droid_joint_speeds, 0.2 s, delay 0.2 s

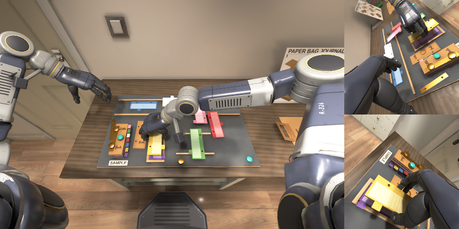R joints 20 93 -109 102 98 -34 -14, 362 70 964, 0 1 -100, -1 100 1, 49, tips 15 14 124, 23 79 125, 6 79 125, -10 42 57, -22 41 52. L joints 60 72 -58 75 100 -104 -68, 472 313 1066, 0 0 -100, -9 100 0, 96, tips 15 12 123, 21 -106 124, 4 -106 125, -13 -107 122, -28 -104 102. Torso joints 625. Base. Head 0 54. Camera 107 1 1476, 58 0 -81, 0 -100 0

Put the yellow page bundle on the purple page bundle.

[0.01, -0.03, -0.02, -0.01, -0.04, 0.03, -0.01, 0.64, 0.000, 0.000, 0.000, 0.000, 0.000, 0.000, 0.000, 0.000, 0.000, 0.000, 0.000, 0.000, 0.000, 0.000, 0.000, 0.00, 0.00, 0.00, 0.00, 0.00, 0.00, 0.00, 0.00, 0.000, 0.000, 0.000, 0.000, 0.000, 0.000, 0.000, 0.000, 0.000, 0.000, 0.000, 0.000, 0.000, 0.000, 0.000, 0.000, 0.000, 0.000, 0.00, 0.00, 0.00]
